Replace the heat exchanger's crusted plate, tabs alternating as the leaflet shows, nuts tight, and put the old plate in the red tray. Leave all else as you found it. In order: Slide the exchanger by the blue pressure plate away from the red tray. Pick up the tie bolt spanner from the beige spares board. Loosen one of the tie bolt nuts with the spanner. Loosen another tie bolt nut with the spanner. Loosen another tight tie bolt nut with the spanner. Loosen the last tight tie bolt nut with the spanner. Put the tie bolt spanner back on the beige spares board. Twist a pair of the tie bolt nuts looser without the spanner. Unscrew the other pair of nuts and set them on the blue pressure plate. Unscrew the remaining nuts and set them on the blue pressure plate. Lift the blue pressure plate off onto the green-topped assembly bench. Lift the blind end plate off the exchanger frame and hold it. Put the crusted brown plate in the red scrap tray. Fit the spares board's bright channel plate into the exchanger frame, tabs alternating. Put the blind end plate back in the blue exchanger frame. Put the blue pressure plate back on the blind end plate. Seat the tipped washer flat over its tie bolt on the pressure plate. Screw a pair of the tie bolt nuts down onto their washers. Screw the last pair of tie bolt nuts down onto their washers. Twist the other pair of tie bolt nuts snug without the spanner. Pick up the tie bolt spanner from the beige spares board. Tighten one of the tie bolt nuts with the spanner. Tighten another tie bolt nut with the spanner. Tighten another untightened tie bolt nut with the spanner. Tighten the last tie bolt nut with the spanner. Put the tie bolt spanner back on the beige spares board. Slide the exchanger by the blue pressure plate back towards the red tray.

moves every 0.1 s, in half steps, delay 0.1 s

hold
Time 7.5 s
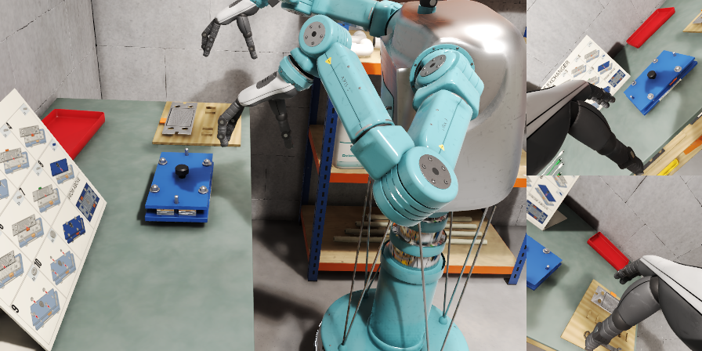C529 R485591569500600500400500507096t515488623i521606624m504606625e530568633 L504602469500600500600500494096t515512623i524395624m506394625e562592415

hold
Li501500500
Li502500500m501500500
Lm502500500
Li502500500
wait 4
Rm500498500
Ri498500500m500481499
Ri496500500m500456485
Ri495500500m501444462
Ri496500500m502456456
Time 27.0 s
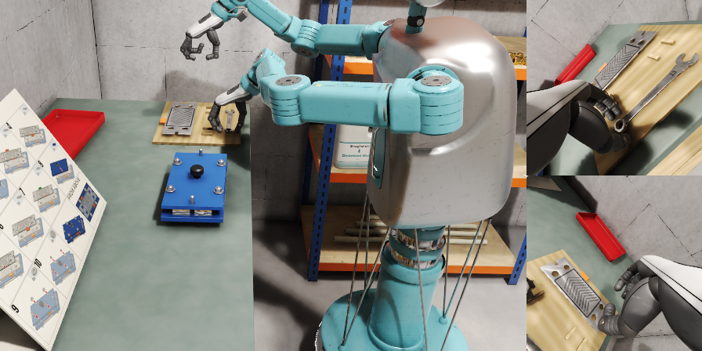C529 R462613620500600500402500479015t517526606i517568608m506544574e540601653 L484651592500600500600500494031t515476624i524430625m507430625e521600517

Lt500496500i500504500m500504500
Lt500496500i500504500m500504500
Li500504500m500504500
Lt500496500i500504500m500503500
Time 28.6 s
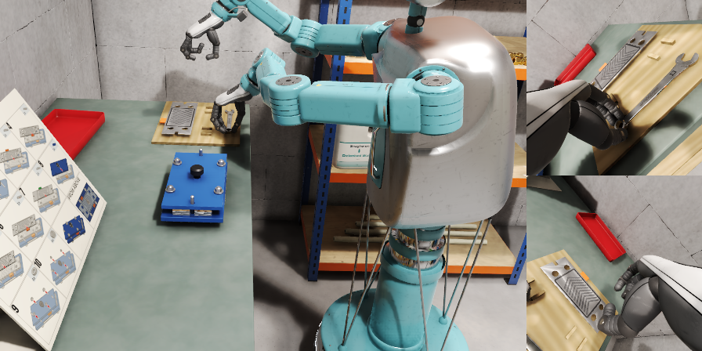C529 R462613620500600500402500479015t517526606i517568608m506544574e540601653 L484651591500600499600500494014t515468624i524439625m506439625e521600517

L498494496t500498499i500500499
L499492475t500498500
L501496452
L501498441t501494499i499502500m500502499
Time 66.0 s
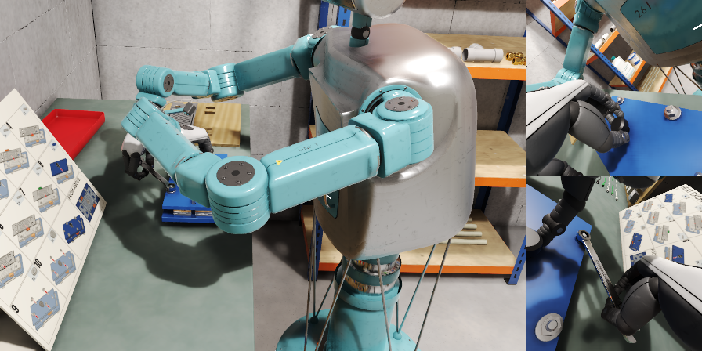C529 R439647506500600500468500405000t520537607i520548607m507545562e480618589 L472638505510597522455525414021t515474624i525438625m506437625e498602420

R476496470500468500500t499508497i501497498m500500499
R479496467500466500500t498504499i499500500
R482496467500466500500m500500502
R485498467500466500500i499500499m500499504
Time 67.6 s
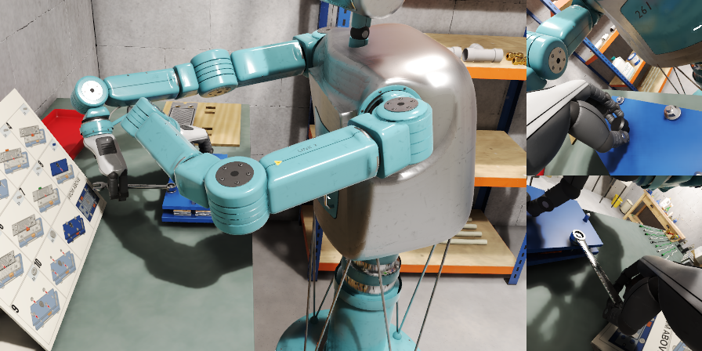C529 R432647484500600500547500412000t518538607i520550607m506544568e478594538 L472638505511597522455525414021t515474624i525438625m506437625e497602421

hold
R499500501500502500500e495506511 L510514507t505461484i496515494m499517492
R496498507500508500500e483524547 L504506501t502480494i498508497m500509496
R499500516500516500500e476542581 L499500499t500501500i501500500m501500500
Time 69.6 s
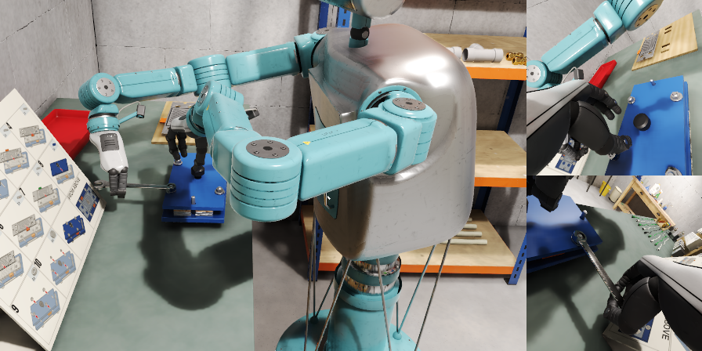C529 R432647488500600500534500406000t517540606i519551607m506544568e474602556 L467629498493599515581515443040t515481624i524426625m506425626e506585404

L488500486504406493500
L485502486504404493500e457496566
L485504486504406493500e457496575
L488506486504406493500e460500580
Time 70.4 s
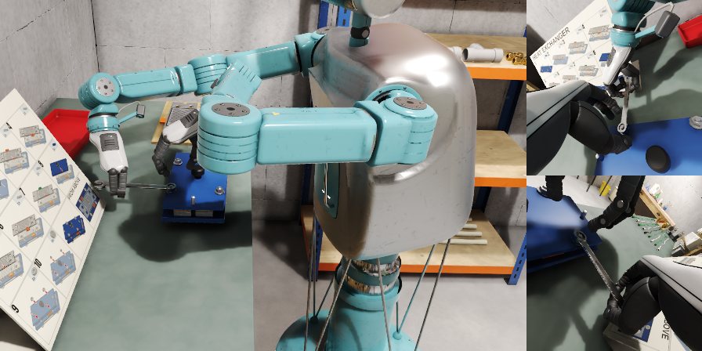C529 R432647488500600500534500406000t517539606i519551607m506544568e474602556 L462631492485598509577505563040t515481624i524426625m506425626e492578431

L491510489506420500500e495440567
L493510490506424500500e499450562
Rt500502499 L496510493507428501500e502462554
L497510497506432503500e503470552
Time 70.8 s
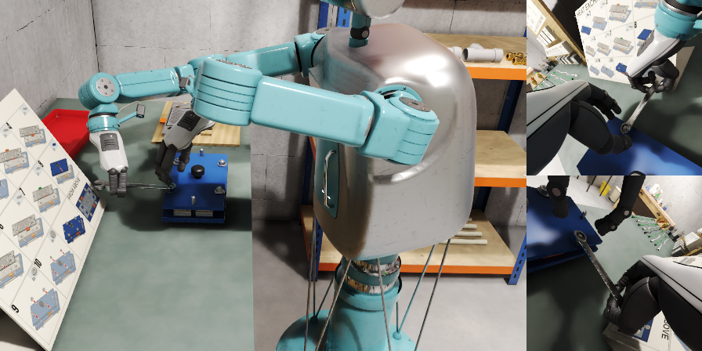C529 R432647488500600500534500406000t518539606i519551607m506544568e474602556 L461633490481598505532502595040t515481624i524426625m506425626e492568444

L497508497503452503500e503480541
L499504499501478501500
hold
hold
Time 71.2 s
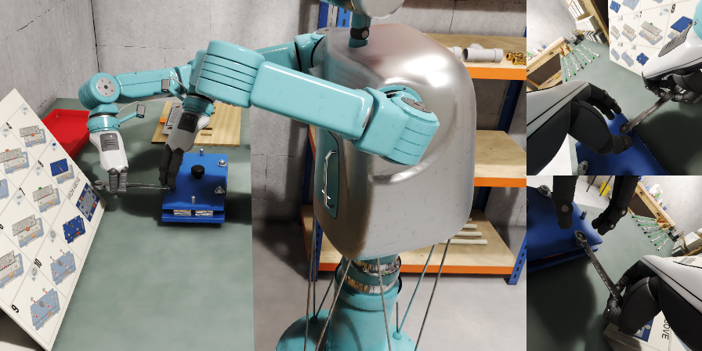C529 R432647488500600500534500406000t517539606i519551607m506544568e474602556 L460634489479598502511500599040t515481624i524426625m506425626e492565449

hold
R499500504500504500500 L500514500500504500500t500497500i500503500m500504500
R497500506500508500500 L499528499500508500500t500496500i500502500m500503499
L499530499t501485497i499507499m500507498
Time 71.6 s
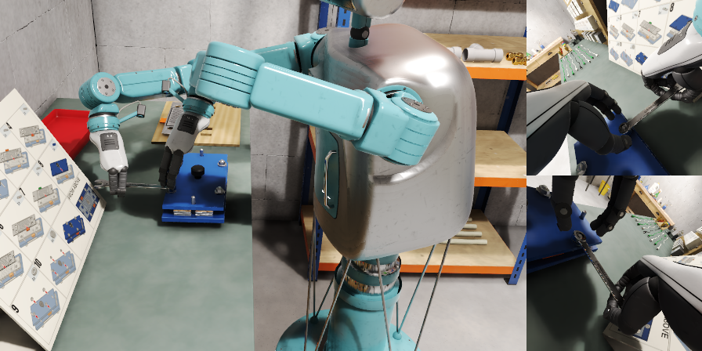C529 R432647489500600500531500405000t517539606i519551607m506544568e473602558 L460636489479598503513500599036t515479624i524428625m506428625e492566449

L499520499t500498500i500501500m500501500
L500512500t501490498i499505499m500506499
Lt500506502i500499501m500499501
Lt500504501
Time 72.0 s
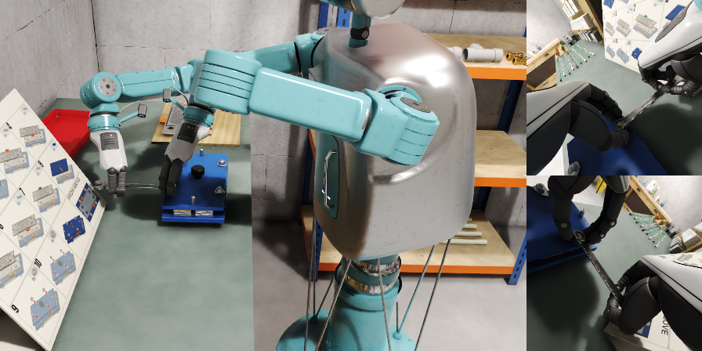C529 R432647489500600500530500405000t517539606i519551607m506544568e473603558 L460639489479598503514500599023t516470623i523432625m506433624e491568449

hold
hold
Lt500495500i500506500m500505500
hold
Li500506500
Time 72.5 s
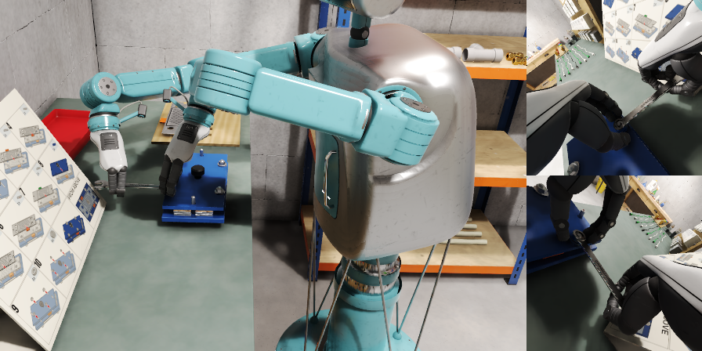C529 R432647489500600500530500405000t517539606i519551607m506544568e473603558 L460639489479598503514500599026t515474624i524433626m506432625e491568449

Lt500499500i500502500m500501500
Lt500494499i500504499m500503499
Lt501487497i499507498m500506498
Lt502480493i499511496m500509496
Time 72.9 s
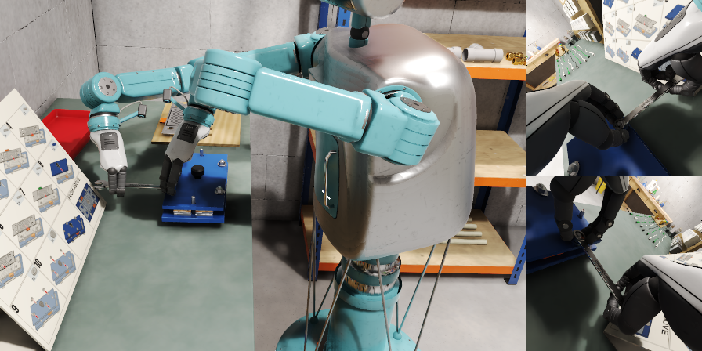C529 R432647489500600500530500405000t517539606i519551607m506544568e473603558 L460639489479598503514500599017t516469624i524437625m506436625e491568449

Lt501487496i499508498m500506498
Lt500495499i499505499m500502500
Lt500497499
Li499504499
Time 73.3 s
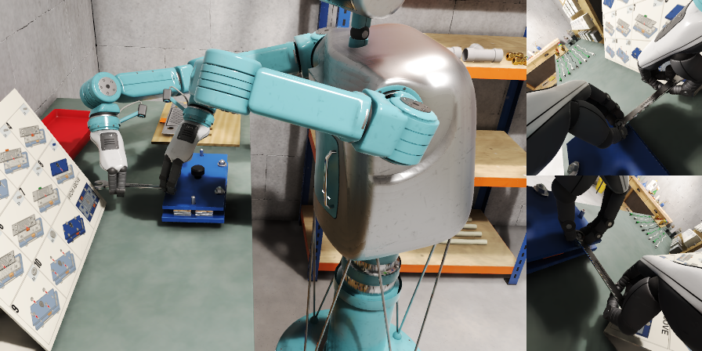C529 R432647489500600500531500405000t517539606i519551607m506544568e473603558 L460639489479598503514500599013t516467624i524438625m506438625e491568449

Lt500498499i500503499m500501499
Lt500499500i500502500
hold
Ri500499500 L500500500m500500501
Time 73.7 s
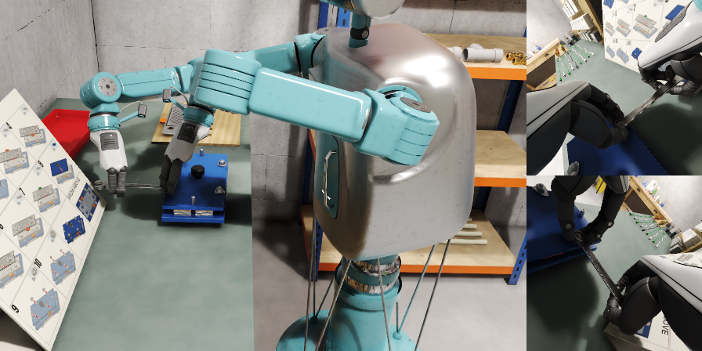C529 R432647489500600500531500405000t517539606i519551607m506544568e473603558 L460639489479598503514500599015t516468624i524438626m506438624e491568449

R500498500
R500492500 L500496500
R500486500 L500492500t500499500i500501499
R500482500 L500486500m500500499
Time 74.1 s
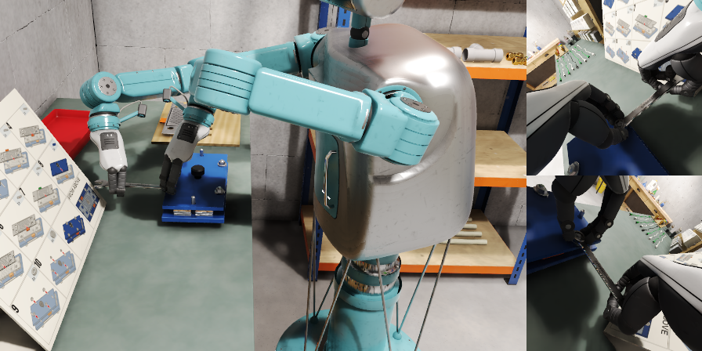C529 R432646489500600500530500405000t517539606i519551608m506544568e473602558 L460639489479598503514500599015t516468624i524438626m506437625e491568449

R500478500 L500480500
R499470501 L500472500t500500499
R499466501t501504498i501497498 L500466500t500499500m500501500
R500476500t501506497i501494497 L500476500t499501500i500499500
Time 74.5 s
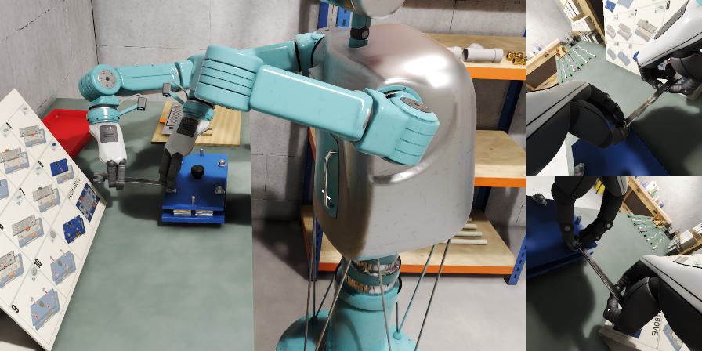C529 R432641489500600500530500405000t517539606i519551608m506544568e473599558 L460634489479598503514500599014t516468624i524439625m506437624e492565448

Rt501508496i501493496m500500498 Lm500500501
Rm500500497
R500500500
Rm500500497
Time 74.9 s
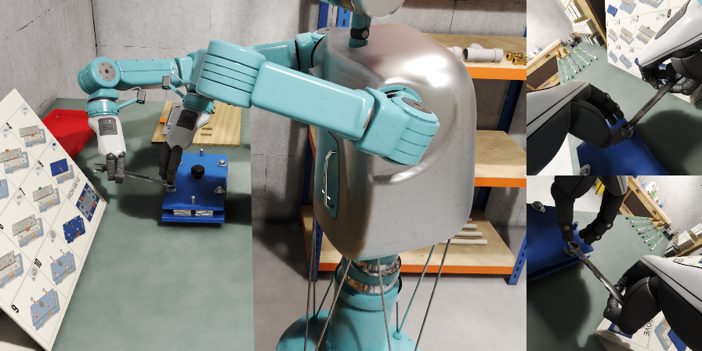C529 R432639489500600500530500405000t518540606i519550607m506544566e473599558 L460632489479598503514500599016t515469624i524438625m506437625e492564448

Rt501507496m500501498 Lt500506500i500493500m500494500
Rm500501498 Lt500507500m500493499
Lm500494499
Lm500497500
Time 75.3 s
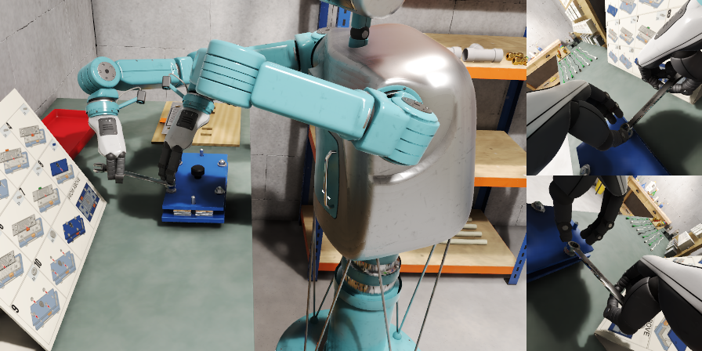C529 R432639489500600500530500405000t518540606i519550607m506545563e473599558 L460632489479598503514500599026t515474624i524433625m506432625e492564448

Li500499500
hold
Le506480508
Le516454521
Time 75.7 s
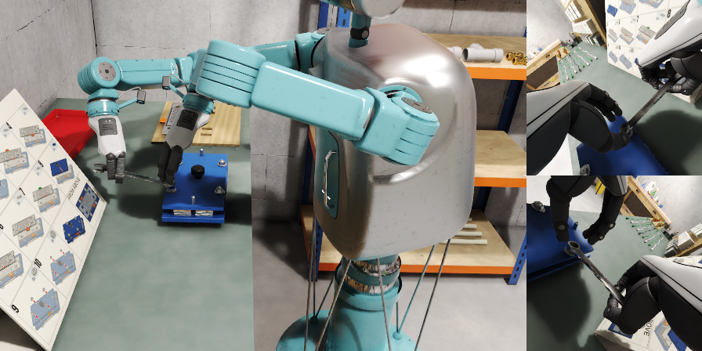C529 R432639489500600500530500405000t518540606i519550607m506545563e473599558 L460632489480598503514500599030t515475624i524431625m506430625e493563448

Le524438530
Le530434539
Le531440543
Le534444546
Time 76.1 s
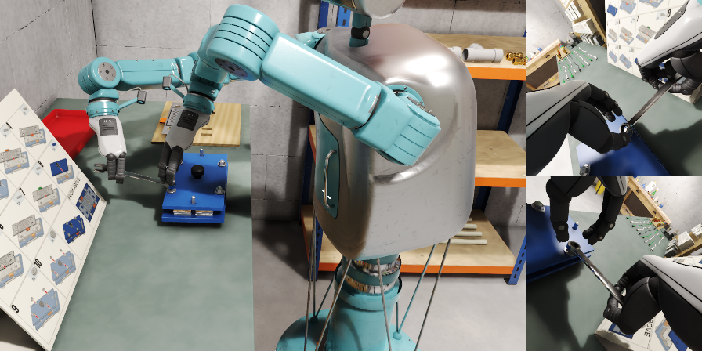C529 R432639489500600500530500405000t518540606i519550607m506545563e473599558 L460632489479598503514500599030t515476624i524431625m506430625e498550456

R501500499 L503502500500500506500e530458539
R503510497500498500500 L506514503501500517500e546452571
R501514496500496500500 L504520501501498523500e583440628
R501510499 L501510499499496518500e576456612
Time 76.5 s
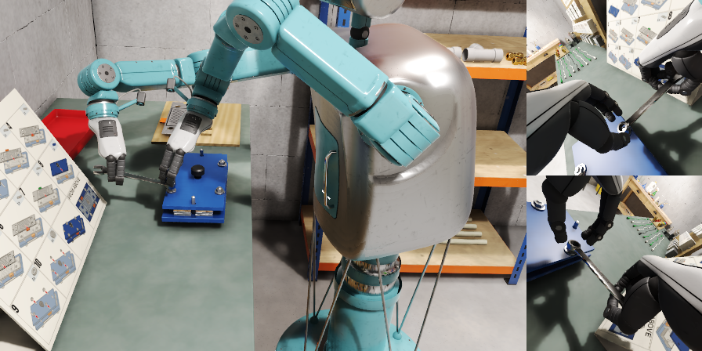C529 R432641488500600500532500405000t518540606i519550607m506545563e473599558 L460635489470595503514501599030t515476624i524431625m506430625e509540472

L500500497e536484550
hold
hold
hold
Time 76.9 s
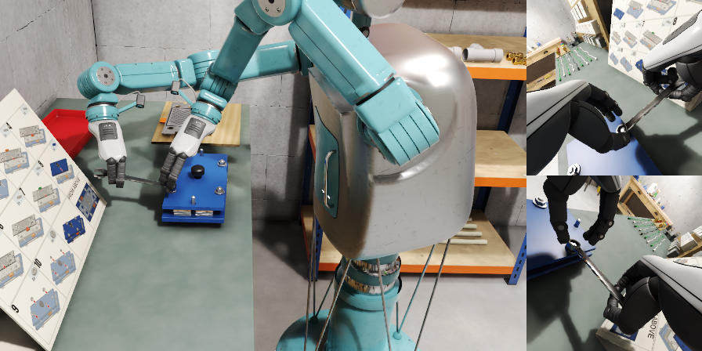C529 R432641488500600500532500405000t518540606i519550607m506545563e473599557 L460635489467594502513502599030t515476624i524431625m506430625e513538479

hold
hold
L499510499501504493500e485508483
L499518499501508487500e472516468
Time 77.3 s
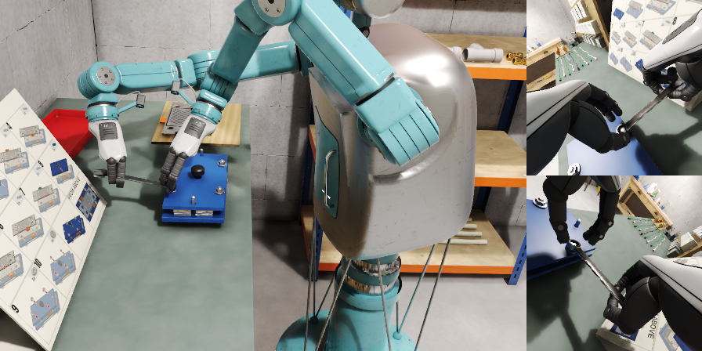C529 R432641488500600500532500405000t518540606i519550607m506545563e473599557 L460635489468595503514502599030t515476624i524431625m506430625e512538478

L499522499501508490500e469520468
L500520500e480516484
Le490510496
hold
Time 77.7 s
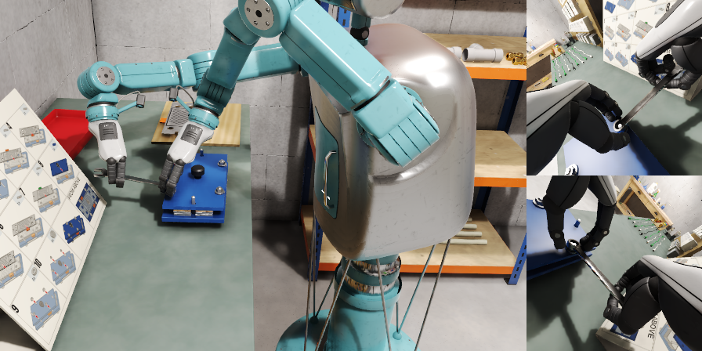C529 R432641488500600500532500405000t518540606i519550607m506545563e473600557 L460639489473596504517501599030t515476624i524431625m506430625e508541473

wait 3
Lt500498500i500502500m500503500
Lt500496500i500504500m500505500
Lm500505500
Lt500496500i500504500m500505500
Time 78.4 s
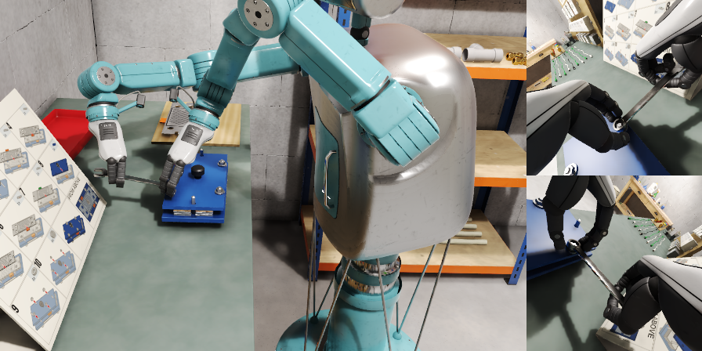C529 R432641488500600500532500405000t518540606i519550607m506545563e473600557 L460639489472596504517501599025t515473624i524433625m506434625e508541473

Lt500497500i500504500m500504500
Lt500497500
Lt501497499i499501500m500502499
Lt501489497i499505499m500505498
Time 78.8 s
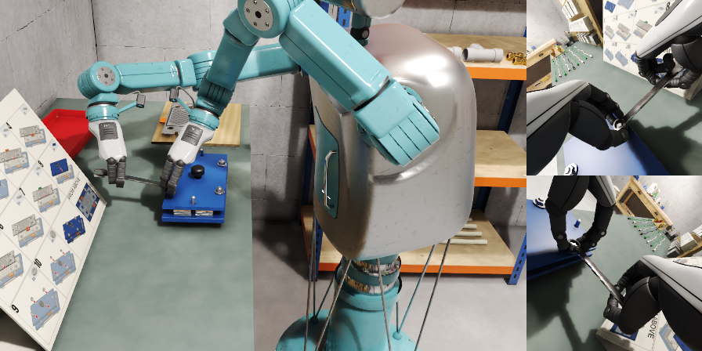C529 R432641488500600500532500405000t518540606i519550607m506545563e473600557 L460639489472596504517501599017t515470624i524437625m506438625e508541473

Lt502482494i498508497m500508496
Lm500508497
Lt501485495i499508497
Lt501486496i499507498
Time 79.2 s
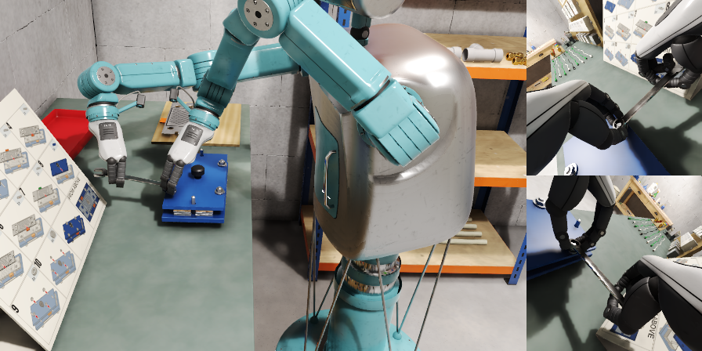C529 R432641488500600500532500405000t518540606i519550607m506545563e473600557 L460639489472596504517501599013t516467623i523439625m507440624e508541473

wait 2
Lt500488497i499506499m499506498
Lt500490497i500505499m499505498
Lt500491497
Lt500493498i500503499m500503499
L500502497t499495498i500502499m500502499
Lt499496499
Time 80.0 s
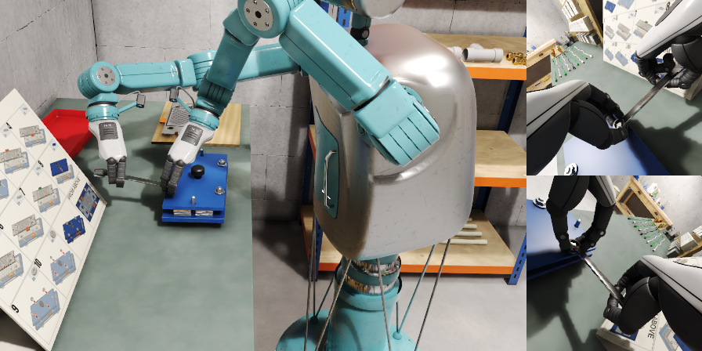C529 R432641488500600500532500405000t518540606i519550607m506545563e473600557 L460639489472596504517501599014t515468624i524438625m506440625e508541473

hold
Lt500493498
Lt500490497i499503499m500503499
L500500500
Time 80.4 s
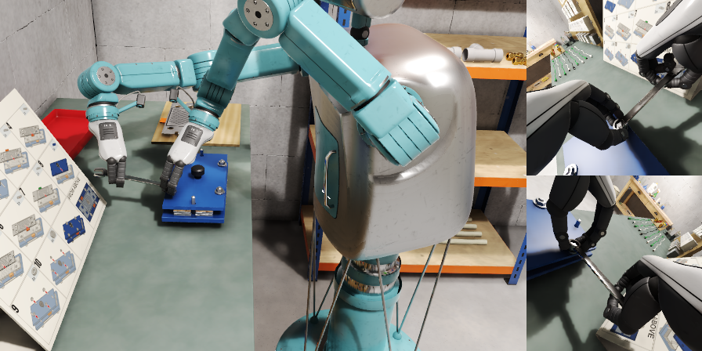C529 R432641488500600500532500405000t518540606i519550607m506545563e473600557 L460639489472596504517500599014t515469624i524439625m506440624e508541473

L500498500499500499500t500489497i499504499m500504499
L500492500500500497500e494502486
L499488499500500494500e489502476
L499482499500500492500e491500472
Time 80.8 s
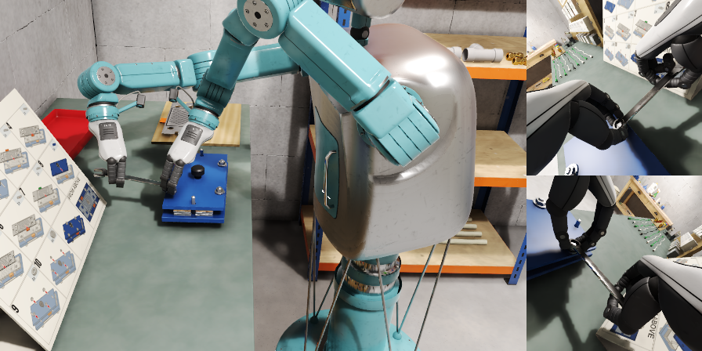C529 R432641488500600500532500405000t518540606i519550607m506545563e473600557 L460638489474596504517500599014t515468624i524438625m506440625e507542471

L499480501500500492500t499491498e492500476
L499478501500500492500t499492498e491502472
R500490503500502500500 L497474500500500494500t499493498e493500472
R500474506500508500500 L499468499t500494498i500503499m500503498e495498470
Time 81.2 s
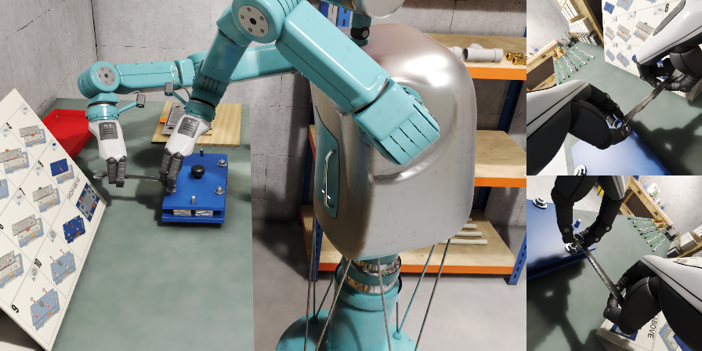C529 R432641488500600500532500405000t518540606i519550607m506545563e473599558 L460634489480598504517500599014t515468624i524438625m506439625e505542465

R499468507500508500500 L500472500t500495499m500503499e498496476
L501484501500500503500t500496499i500502500m500502499e500498489
Lt500495499
Rt501505497i501496497m500501499 Lm500503499
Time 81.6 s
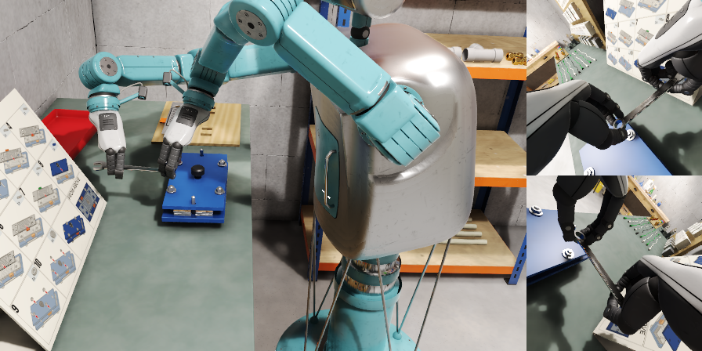C529 R432637489500600500528500404000t518540606i519550607m506545563e472598560 L460630489479598504517500599015t515468624i524438625m506439625e505541462

Rt500501499i500499499m500500499
Ri500500499m500499502 Lt500496499
Rt500500499m500499504 Lt500497499m500502499
R499500513500510500500m500499504 L500500503500510500500t500498500i500501500m500502500
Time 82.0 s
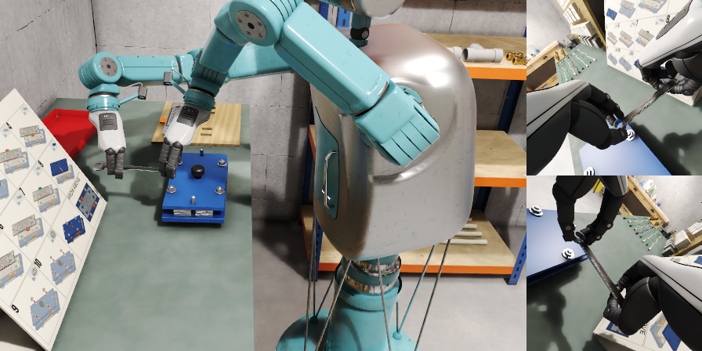C529 R432637489500600500528500404000t518539606i519551607m506544563e472598560 L460630489479598504517500599015t515468624i524438625m506439625e505541462

R503498535500524500500m500500503 L502498510500524500500e495502482
R506496552500534500500m500500502 L502498516500534500500e489508468
R509498555500538500500 L501498517500538500500t500498499m500501499e486512462
R512498555499538499500m500500501 L501498517500540500500e487512461
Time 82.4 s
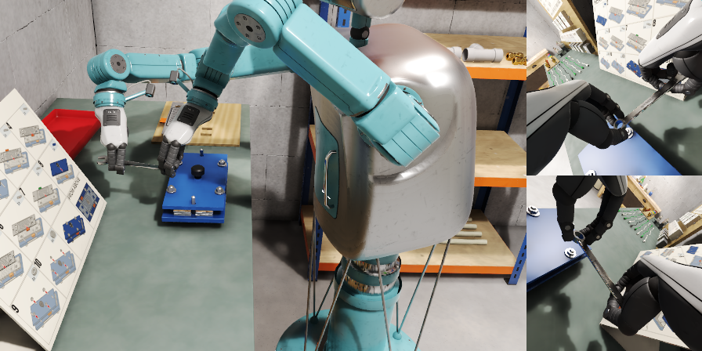C529 R433636497499600500511500401000t517539606i519551607m506544567e472602575 L460630491480598507534500594015t515469625i524438626m506439626e503542457

R514498555499538499500t500502500 L501496517500540500500t500499499i500500499e487516461
R516496553501538499500 L502498518500538500500t500499500m500501500e487518461
R519498550501538499500i500498500 L501498517500538500500t500497500i499501500m500502500e487520461
R521496550500538500500 L501496517500538500500t501493499i499503499m500503499e489520459
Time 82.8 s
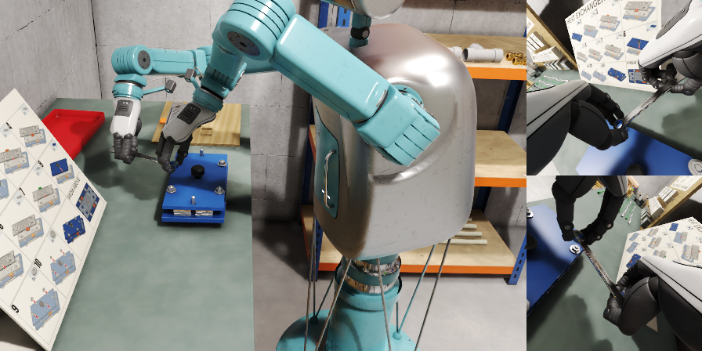C529 R436636508500600500483500401000t517539606i519551607m507544567e476604592 L461629495483598512559500581016t515470624i524438625m506439625e501546449

R524498550499536499500e523496569 L501496517500538500500t501491498i499504499m500505498e489522459
R526498549499536499500t501502499 L501498517500538500500t500493498i500503499m500504498e493518463
R527498544500538500500 L501498517500540500500t500495499m500503499
R528496543501538499500 L501498517501540501500t500497499i500502500
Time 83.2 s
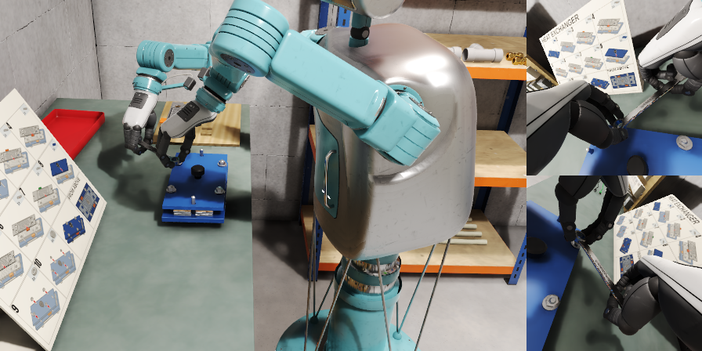C529 R441635518499600499458499409000t517539606i519551608m507544567e481603605 L461628498487598516579500562014t515468624i524439625m507439625e499549442

R530496542500538497500 L501496517501538501500i500501500
R531496540499538499500 L501498517500538500500t500498500m500502500
R532498539500538500500 L499498518500538500500
R535498536501538499500 L502498518501538499500t500498500
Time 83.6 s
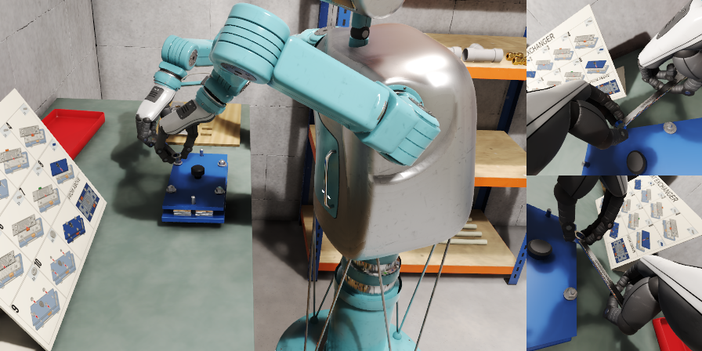C529 R447635527500600499435499424000t518539606i519551608m507544567e486603614 L461628502492598519593501538015t515469625i524439625m507439626e500550437

R535498533501538499500 L501496517501538499500e505502477
R538496530500538500500 L501496517500540500500t500498499i499500500m500501499e505502480
R538496530500538500500 L499496518500540500500e504504481
R536498526501538499500 L499498518500538500500
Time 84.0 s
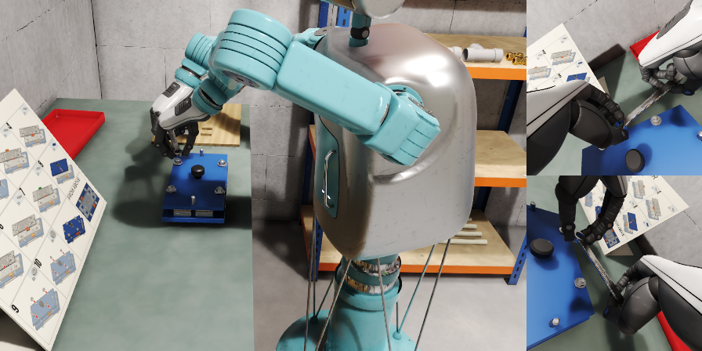C529 R455634533499600499417499444000t518539606i519551608m507544567e489602618 L462627506498598521599500510016t515470625i524438625m507439626e501551432

R537498521501538499500 L499498518500538500500
R540498519501538499500 L501498517501538501500
R540498519501538499500 L501496517501538501500
R530498512501530499500t500505497i501496497 L500496514500530500500
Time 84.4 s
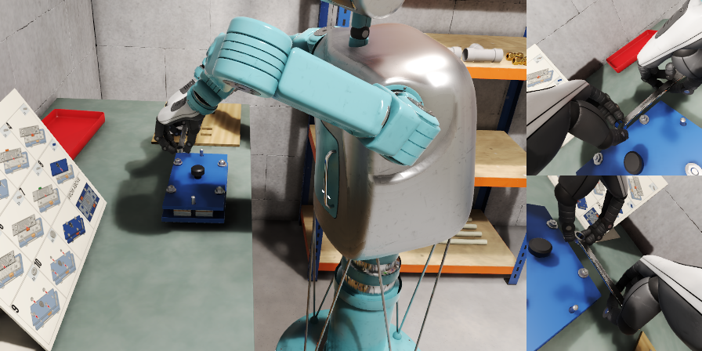C529 R463634538500600500405500469000t518539606i519551608m507544567e489603617 L462627510503598521599501483016t515469624i523438625m507439625e501553429

R514498505500516500500t501508496i502493496m500500499 L499498507500516500500
Rm500500497
R500500500 Lt500499500
Rm500500497 L500500500
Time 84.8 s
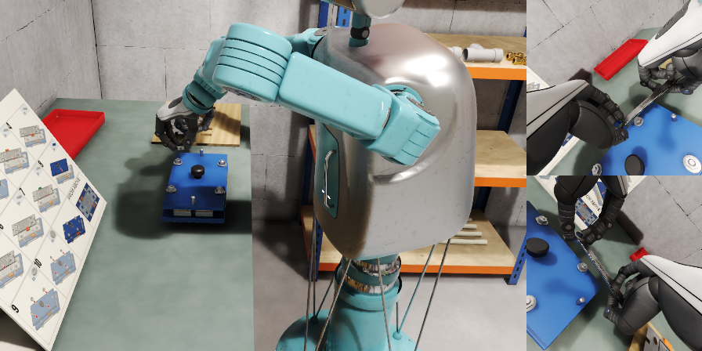C529 R465633539500600500402500479000t518540606i523549607m507544566e488603616 L462626511505598520596501472016t515470624i523438626m507439625e501554428

Ri497496498m500501498 L500502500
Re500492503 Le500494506
R500502500m500501499 L500502500
Ri500494496e507490504 Le500492506
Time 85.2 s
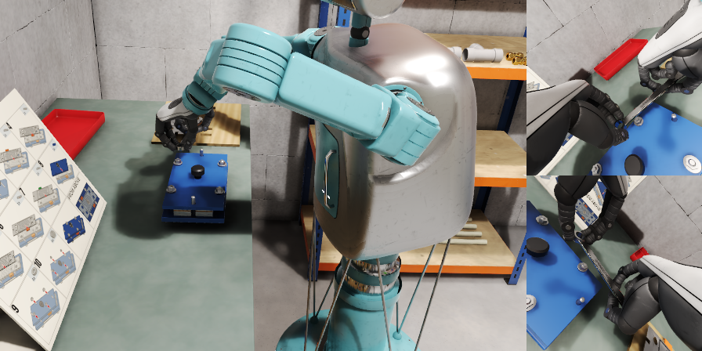C529 R465633539500600500402500479000t517540606i520550607m507545563e488602616 L462627511505598520596501473016t515470625i523438625m507439625e501553428

Re513488504 Le499492504
Ri501494496e516484504 L500500500e500490506
Re516484504 Le499490507
Re517482505 L500504500e499490507
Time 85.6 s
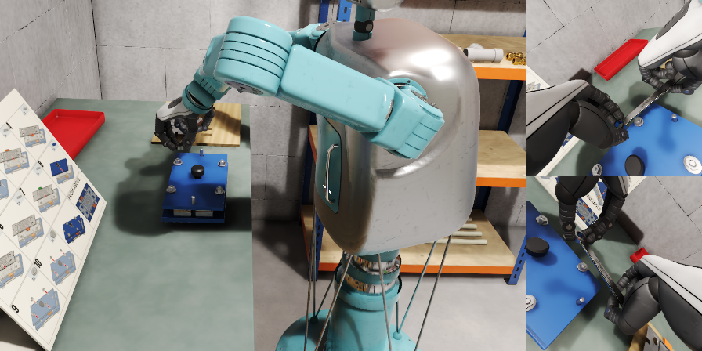C529 R465634539500600500402500479000t517540606i519550607m507545563e491599617 L462627511505598520596501473016t515470625i523438625m507439625e501551429

Re519480504 Le499488507
Re520476505 Le500488508
Re521474504 Le500486508
R500502500e521472504 Le500486508
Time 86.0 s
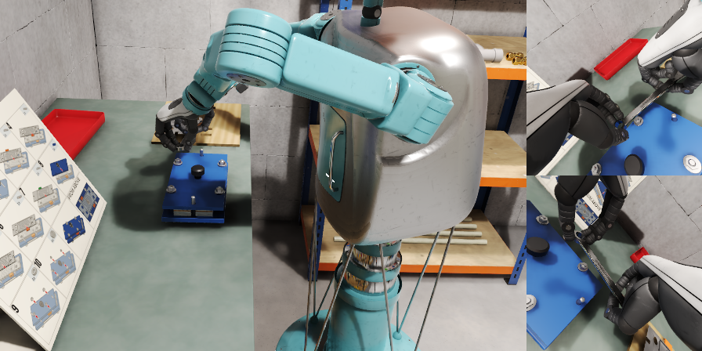C529 R465634539500600500402500479000t517540606i520550607m507545563e495594618 L462627511505598520596501473016t515470625i523438625m507439625e501548431

Re520472502 Le500488508
Re518472501 Le502490507
Re518474501 Le502490507
Re517474499 Le502488507
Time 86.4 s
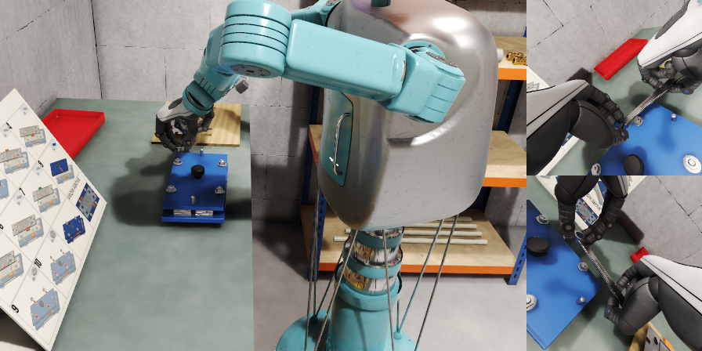C529 R465634539500600500402500479000t517540606i520550607m507545563e499588618 L462627511505598520596501472016t515470625i523438625m507439625e501546433

Re517474499 Le503490508
Re516472498 Le503490508
R500498500e516472498 Le504490507
Re516472498 Le504490507
